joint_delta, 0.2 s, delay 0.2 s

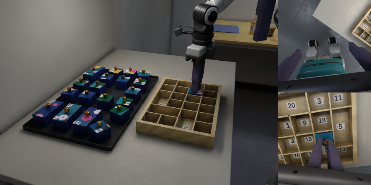R joints 46 133 -72 138 98 -58 67, 170 -467 64, 1 0 -100, -85 -52 0, 12. L joints 137 4 -88 84 -43 98 -95, 301 -53 362, 0 0 -100, 0 -100 0, 128. Torso joints 363. Base. Camera 670 203 484, -33 -81 -48, -92 38 -1

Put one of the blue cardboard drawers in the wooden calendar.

R500500498501498502501520 B500500500
